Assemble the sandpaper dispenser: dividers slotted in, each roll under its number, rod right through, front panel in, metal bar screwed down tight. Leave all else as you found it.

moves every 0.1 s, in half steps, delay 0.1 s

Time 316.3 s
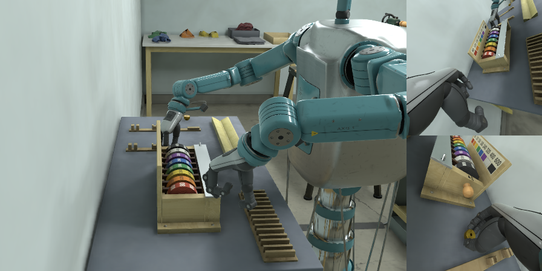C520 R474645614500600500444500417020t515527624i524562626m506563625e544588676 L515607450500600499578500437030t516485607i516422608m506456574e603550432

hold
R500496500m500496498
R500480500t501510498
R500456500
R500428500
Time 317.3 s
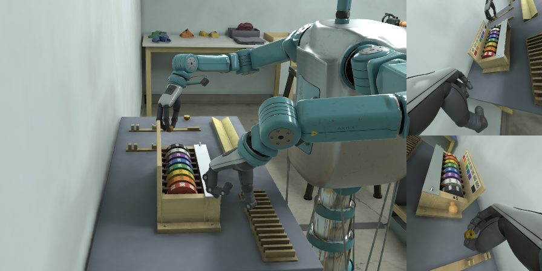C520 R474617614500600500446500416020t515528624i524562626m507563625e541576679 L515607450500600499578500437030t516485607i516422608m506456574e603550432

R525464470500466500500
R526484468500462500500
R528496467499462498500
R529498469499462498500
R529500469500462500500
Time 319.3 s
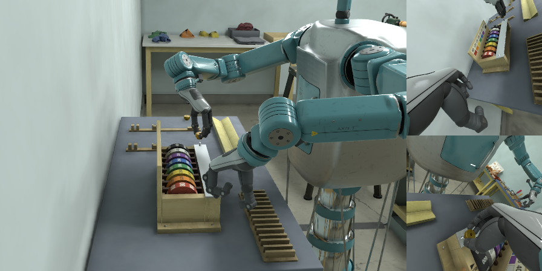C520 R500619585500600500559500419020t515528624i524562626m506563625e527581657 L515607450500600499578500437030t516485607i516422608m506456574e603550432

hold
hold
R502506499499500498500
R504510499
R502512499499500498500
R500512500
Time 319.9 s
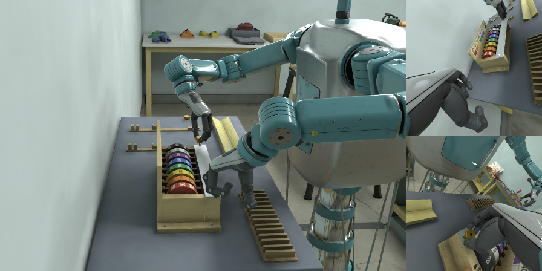C520 R500621585501600500559499419020t515528624i524562626m506563625e527582657 L515607450500600499578500437030t516485607i516422608m506456574e603550432

R500510500500504500500
R500504500500508500500
R500500500500514500500
R500502500500522500500t500511498i498492498m501496499
R500500500500528500500
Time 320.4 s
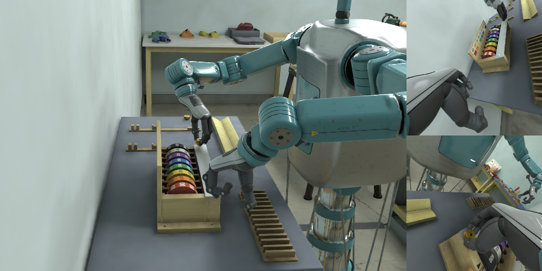C520 R500622585501600500553499415019t515528624i524562626m506563625e529583659 L515607450500600499578500437030t516485607i516422608m506456574e603550432

R500500500500532500500
R499502498500534500500t502512497
R499502498500536500500
R500500500500536500500
R500500500500536500500
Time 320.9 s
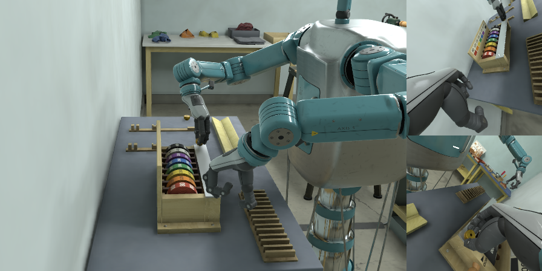C520 R500622585501600500524499403020t514527625i524561626m507562626e533584665 L515607450500600499578500437030t516485607i516422608m506456574e603550432

R500502500500534500500
R500502500498530501500
R500500500498522501500
R499500498500514500500
hold
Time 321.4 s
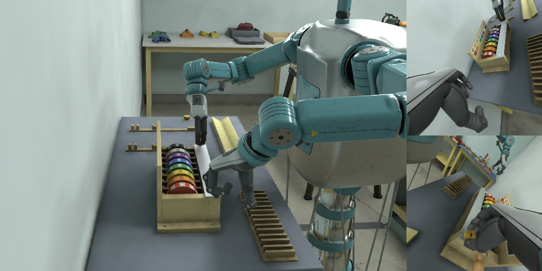C520 R500622585501600499498499400020t514527625i524561626m507563626e536585669 L515607450500600499578500437030t516485607i516422608m506456574e603550432

R500502500500502500500
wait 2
Rt502506499i499496499m500498499
Rt500499500i500499500m500499500
Ri500501500m500501500
Rt500499500i500502500m500502500
Rt500498500i500503500m500503500
Rt500497500i500503500m500503500
Rt501492500i500511500m500509500
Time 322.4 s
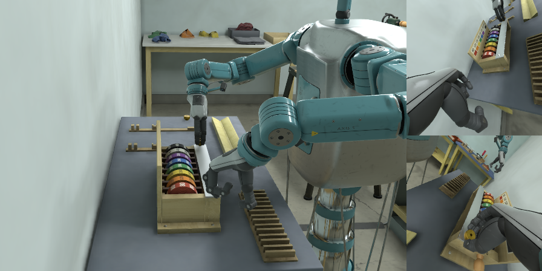C520 R500623585501600499497499400025t514524625i524564626m507565626e536585669 L515607450500600499578500437030t516485607i516422608m506456574e603550432

Ri500511499m500510499
Rt501496499
hold
Rt500501500i500501500
hold
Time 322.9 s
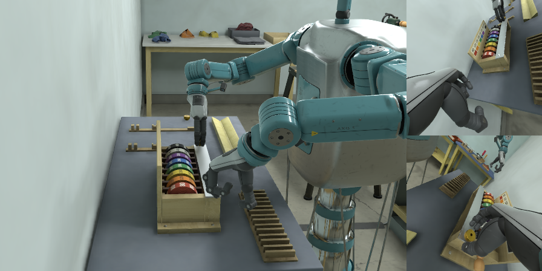C520 R500623585501600499496499400042t515519625i524575625m507575625e536585669 L515607450500600499578500437030t516485607i516422608m506456574e603550432

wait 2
R499500490502500501500
R500500479
R510500478
R521500479
R523500473
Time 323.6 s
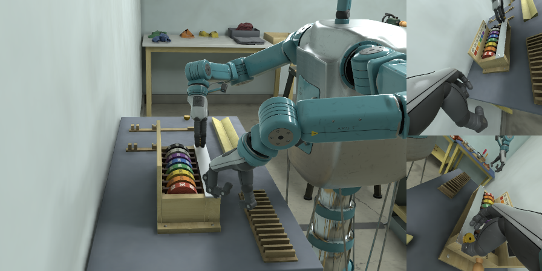C520 R501623582500600500496500400045t514515625i524575625m507575625e535586667 L515607450500600499578500437030t516485607i516422608m506456574e603550432

R513500465t502506499 L500500500
R494500464
R479500469t499508499
R468498482t497506499
R462500498t494504499
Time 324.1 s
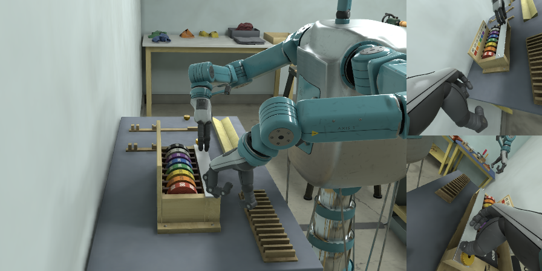C520 R502623574500600500496500400040t520520624i524575625m507575625e532587660 L515607450500600499578500437030t516485607i516422608m506456574e603550432

R466500514t494501499
R478500525t496498500e499488513
R491500534t498496501
R506502534t500495501
R520502527t501495501
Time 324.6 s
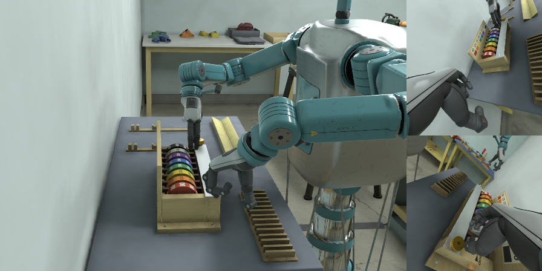C520 R496623579500600500496500400037t512523623i524575625m507575625e532585663 L515607450500600500578500437030t516485607i516422608m506456574e603550432

R530500518t503495501
R536500502t505496501
R535502486t506499501
R525502472
R513500465t504504500
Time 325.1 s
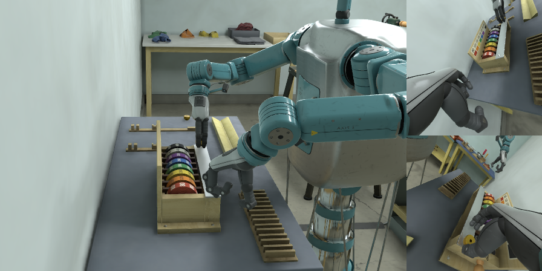C520 R503623581500600500496500400047t514514625i524575625m507575625e535586666 L515607450500600499578500437030t516485607i516422608m506456574e603550432

R494500464t502506500
R480500468t500507499
R470500482t498507499
R462500496t495505499
R465500514t494502500
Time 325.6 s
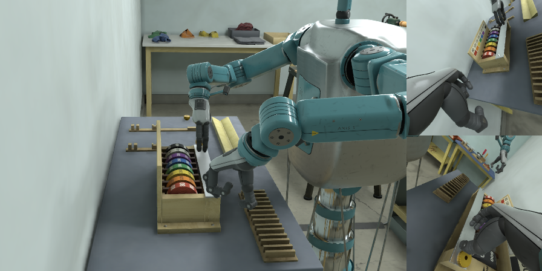C520 R500623574500600500496500400038t521522624i524575625m507575625e531586660 L515607450500600499578500437030t516485607i516422608m506456574e603550432

R474500526t493498500
R487502535t494495500
R502502537t497493501
R519502530t499492501
R530500518t501493501
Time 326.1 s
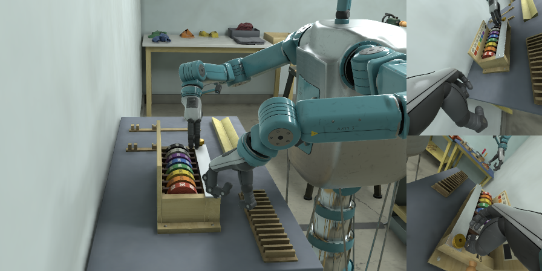C520 R497623581500600500496500400038t511522624i524575625m507575625e533585665 L515607450500600500578500437030t516485607i516422608m506456574e603550432

R536500502t504494501
R534502488t505497501
R523502473t506500500
R511500466t505503500
R494500466t504506500
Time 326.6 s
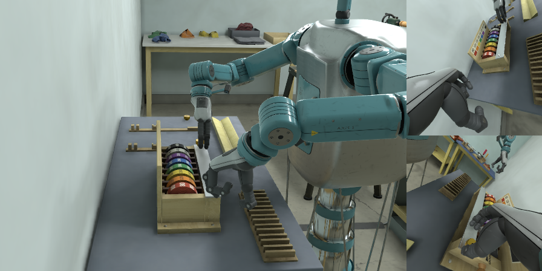C520 R504623579500600500497500400049t515511625i524575625m507575625e534587665 L515607450500600499578500437030t516485607i516422608m506456574e603550432

R481500470t501508500
R482498482t498508499
Rt495507499
Rt495504499
Rt496501500
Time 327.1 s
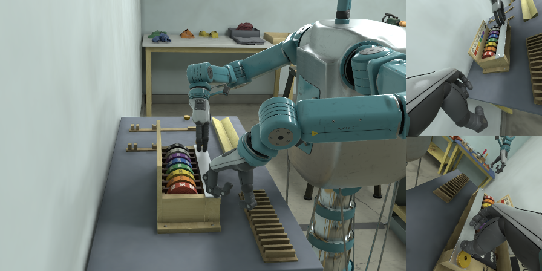C520 R502623574500600500496500400039t518521624i524575625m507575625e532587661 L515607450500600499578500437030t516485607i516422608m506456574e603550432

Rt497500500
R492502500t497498500
R477502500
R469500507t498496501
R470500519
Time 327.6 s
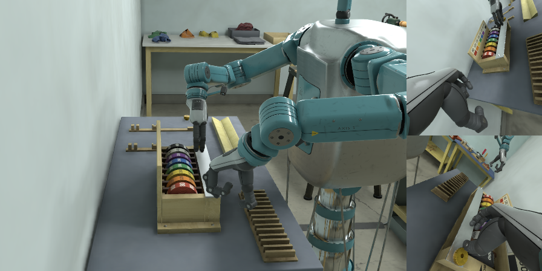C520 R498623574500600500496500400037t515523624i524575625m507575625e531587660 L515607450500600500578500437030t516485607i516422608m506456574e603550432

R482502530t498494501
R496502537t499493501
R514502534
R526500524t502494500
R534500511t503496500
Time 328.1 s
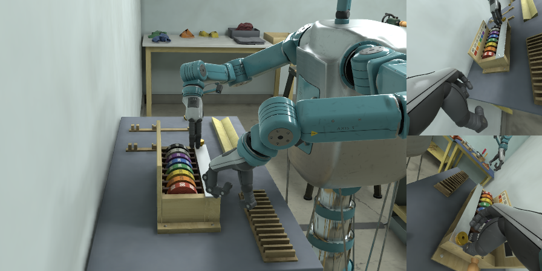C520 R498623582500600500497500400043t511517625i524575625m507575625e534586665 L515607450500600500578500437030t516485607i516422608m506456574e603550432

R534500494t504498500
R527500480t504501500
R516500470t503502500
R503500466t503505500
R488500466t501506499
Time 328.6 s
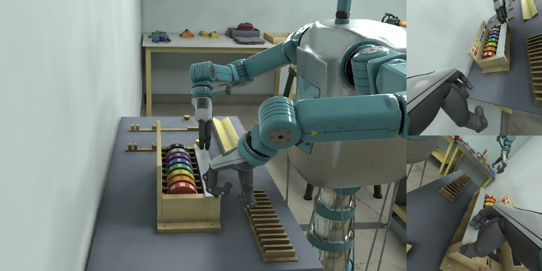C520 R504623578500600500496500400048t518512625i524575625m507575625e534587664 L515607450500600499578500437030t516485607i516422608m506456574e603550432

R474500474t499508499
R464500490t497507499
R460500505t493506499
R467500522t492501500e495486505
R478500533t493498501
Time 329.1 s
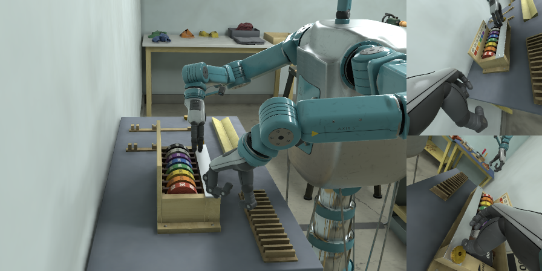C520 R497623575500600500496500400035t516525623i524575625m507575625e531586660 L515607450500600500578500437030t516485607i516422608m506456574e603550432

R495502539t495495501
R512502534t498493501
R524502526t501491501
R533502513t504490502
R539502499t508488502
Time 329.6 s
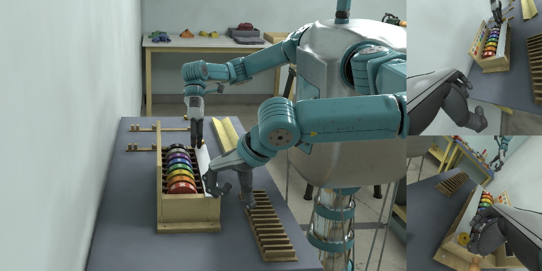C520 R499623582499600499497499400035t503525622i524575625m507575625e534585666 L515607450500600500578500437030t516485607i516422608m506456574e603550432

R537502485t513488502
R532504474t516489503
R518508470t521494503
R499510469t525499503
R487510475t529506502
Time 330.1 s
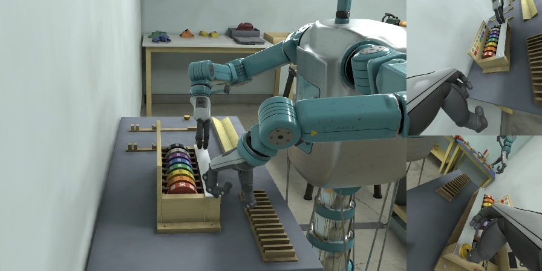C520 R501622576498600501497501400056t501504623i524575625m507575625e532586662 L515607450500600499578500437030t516485607i516422608m506456574e603550432

R479510485t530513501
R479510498t527520500
R481510512t522525499
R490512524t516527498
R504512528t512527497
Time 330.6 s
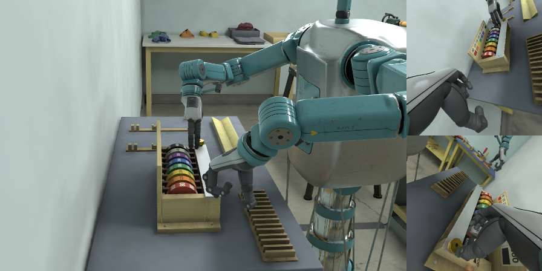C520 R495622578499600502497502400050t524510625i524575625m507575625e531585661 L515607450500600499578500437030t516485607i516422608m506456574e603550432

R518514526t510523496
R533514520t508518497
R536514510t507513497
Rt508508499
Rt510505499
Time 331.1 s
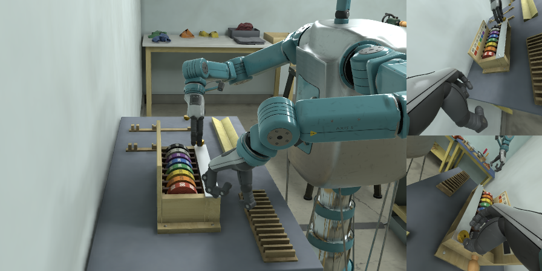C520 R498622583498600501497501400033t515527623i524575625m507575625e534585666 L515607450500600499578500437030t516485607i516422608m506456574e603550432

Rt512503500
Rt513501500
R514512498499500496500t514500500
R512512499499494496500t514499500
R511514501499486496500t513497501
